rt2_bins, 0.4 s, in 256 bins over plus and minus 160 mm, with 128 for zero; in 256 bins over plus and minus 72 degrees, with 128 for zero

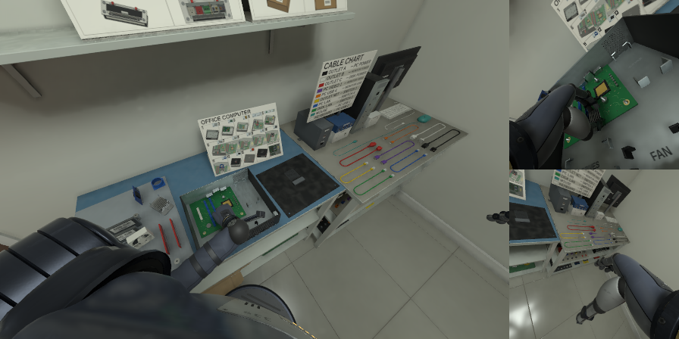R 409 -410 373, 0 0 -100, 100 0 0, 96, tips 15 -12 123, 21 106 124, 4 106 125, -13 107 122, -28 104 102. L 371 253 30, 6 17 -98, -61 -77 -17, 20, tips 15 -31 123, 24 -66 125, 5 -66 126, -10 -43 56, -22 -42 51. Base. Camera 122 28 726, 60 24 -76, 37 -93 0

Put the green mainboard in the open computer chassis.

0 128 128 128 128 128 128 0 128 128 128 128 128 128 128 128 128 128 128 128 128 128 128 128 128 128 128 128 128 174 127 141 130 129 118 129 128 118 130 128 129 129 128 128 128 128 128 128
